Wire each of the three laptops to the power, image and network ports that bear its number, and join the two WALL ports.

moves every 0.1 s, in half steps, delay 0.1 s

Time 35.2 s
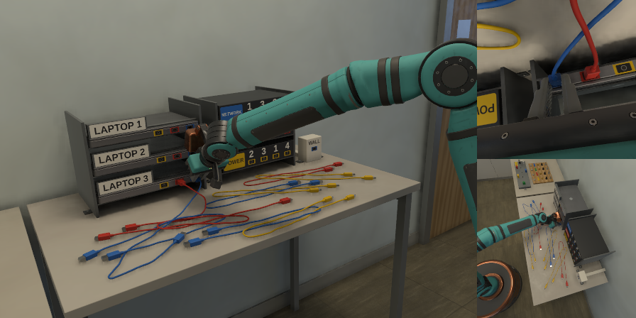C518 R461610545460566564415499447016

R499496502
R501496498
hold
R503496499503498502500
R503496499
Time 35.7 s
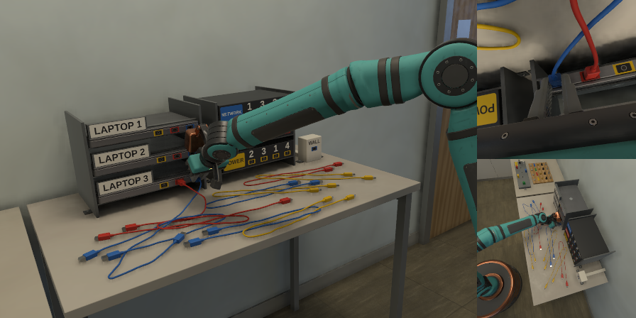C518 R461610545459565564415499447016

hold
hold
R503496499502500501512
hold
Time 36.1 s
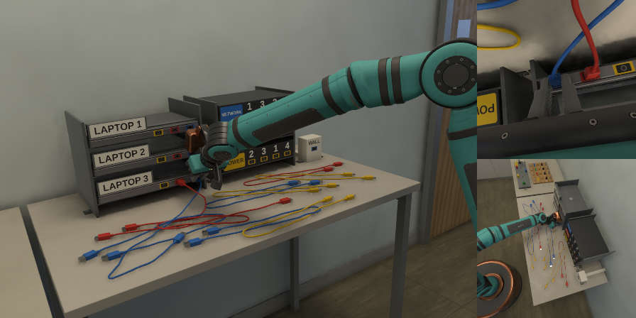C518 R461610545459565564416500446016

hold
hold
R504496498
R513490487500504500500
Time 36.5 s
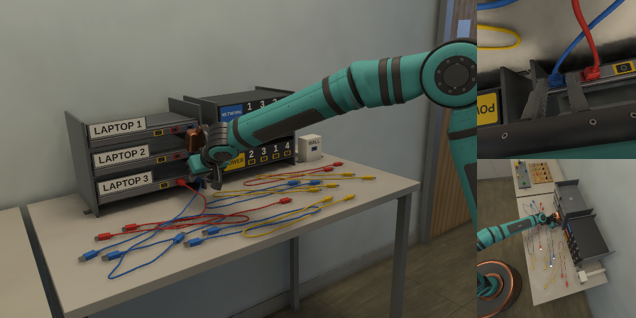C518 R461610545459564565416500447028

R528482475500510500496
R558472461500530500500
R585466456500550500500
R613466463500572500500
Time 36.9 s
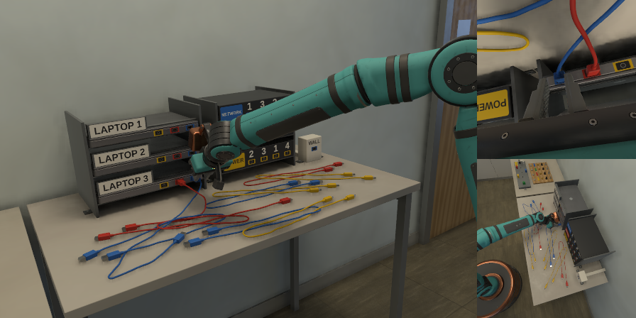C518 R466608541464564568411499454024

R633468472500588500500
R641472485500596500500
R645474493500600498500
R645480497498602498500
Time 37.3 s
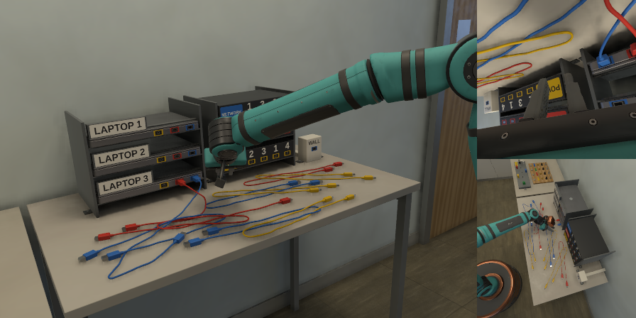C518 R486603537497564576400499497024

R646484500498602498500
R645490502498604498500
R642492504499604498500
R640498503499604498500
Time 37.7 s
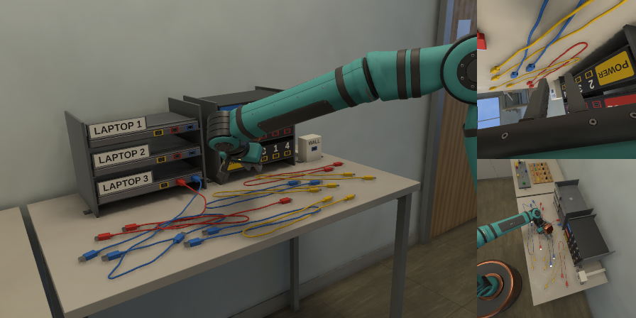C518 R509601537537565566414499550024

R635504503499604498500
R629512502499602499500
R621520502498600499500
R602530499498588499500
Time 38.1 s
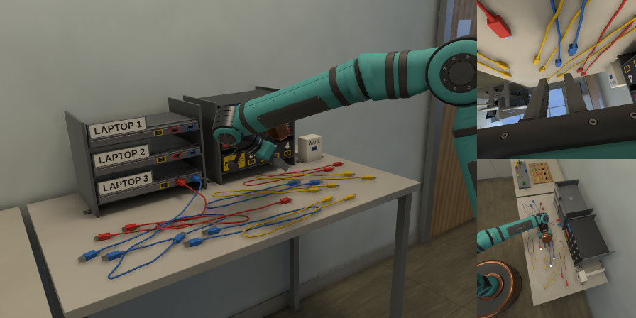C518 R530602538566566536453499588024

R581536499498574499500
R557538498499552498500
R537534499498534498500
R520524498
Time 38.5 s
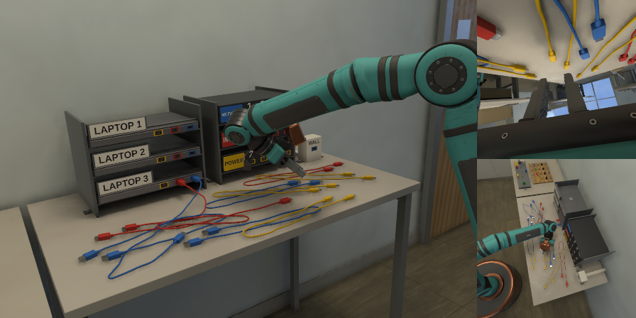C518 R542608538575565507491499600024

hold
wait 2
R502498500
hold
R512506501
